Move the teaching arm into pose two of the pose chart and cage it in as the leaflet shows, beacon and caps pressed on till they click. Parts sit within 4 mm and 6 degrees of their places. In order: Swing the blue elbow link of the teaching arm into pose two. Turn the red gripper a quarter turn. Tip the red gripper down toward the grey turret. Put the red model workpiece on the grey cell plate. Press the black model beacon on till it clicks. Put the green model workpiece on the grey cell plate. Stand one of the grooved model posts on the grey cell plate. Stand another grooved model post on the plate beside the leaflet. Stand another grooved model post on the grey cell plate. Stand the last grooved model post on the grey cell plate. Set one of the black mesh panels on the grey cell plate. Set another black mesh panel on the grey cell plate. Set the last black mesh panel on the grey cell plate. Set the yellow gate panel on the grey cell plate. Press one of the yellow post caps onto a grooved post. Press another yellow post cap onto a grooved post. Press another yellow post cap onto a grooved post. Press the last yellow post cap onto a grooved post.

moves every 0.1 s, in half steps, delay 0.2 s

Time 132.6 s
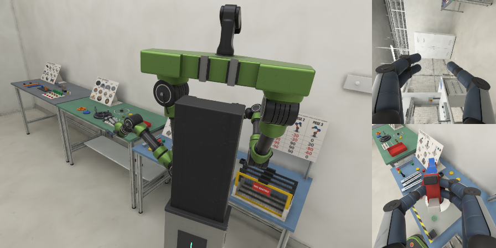C524 R585647610465549580591498541020t500480643i512516646m488517644e603650493 L395641549416507553506600496050t500534646i512467646m488468646e506658479

R511542471564470482500
R510544473565474480500
R509544478566478477500
R508546480566480477500
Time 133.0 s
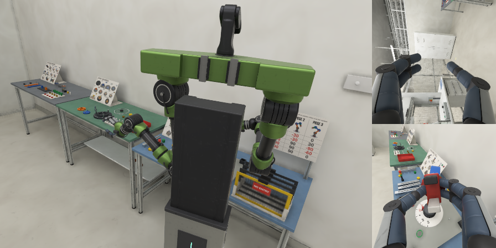C524 R587653607454524586582474551020t500480643i512516646m488517644e604653485 L395641549416507553506600496050t500534646i512467646m488468646e506658479

R507548483566484475500i500472486m500481493
R506548485564488476500
R502544489556492479500
R501536491545494482500
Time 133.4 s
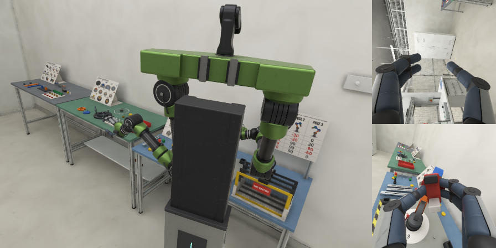C524 R588660604447499585572447544020t500480643i512516646m488517644e604655482 L395641549416507553506600496050t500534646i512467646m488468646e506658479

R502524493530496488500
hold
hold
hold
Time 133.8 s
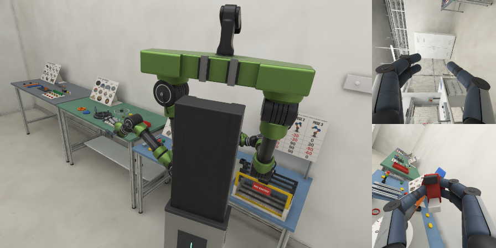C524 R588664604444484582566431531020t500480643i512516646m488517644e604655482 L395641549416507553506600496050t500534646i512467646m488468646e506658479

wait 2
Rt500522491i500478490m500486496 L501498496
Rt500508498i500492498m500495499
Rt500499500i500501500m500501500
Rt500498500i500502500m500502500
Rt500497500i500503500m500503500
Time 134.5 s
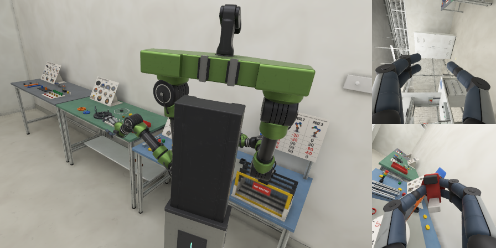C524 R588665604444483581565430530021t500479644i512517647m488517645e604655481 L395641549416507553506600496050t500534646i512467646m488468646e506658479

Rt500497500i500503500m500503500
Ri500503500
R500498500
hold
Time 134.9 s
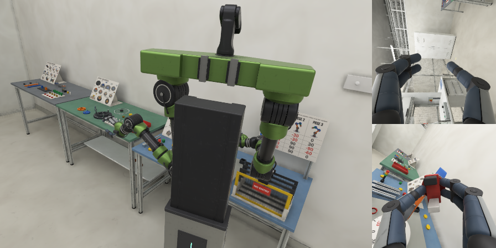C524 R588665603444483581565430531028t500475644i512520647m488521645e604655482 L395641549416507553506600496050t500534646i512467646m488468646e506658479

hold
R502498495t500497500i500505500m500503500
R514502478t500495501i500507500m500506501
R527506457t500495501i500507500m500506501
